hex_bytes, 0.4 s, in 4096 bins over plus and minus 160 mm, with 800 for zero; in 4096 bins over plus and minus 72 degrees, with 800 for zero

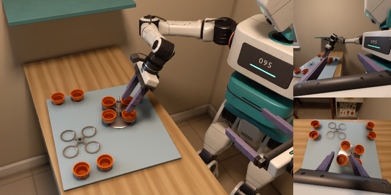R -31 771 849, -46 88 -12, -25 0 97, 64. L 331 618 613, -49 7 87, 86 -14 49, 128. Camera 901, 4 66 75, 100 -5 0

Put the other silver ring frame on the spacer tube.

B5E6CFA1A80E8117E6B34800800800800800800000
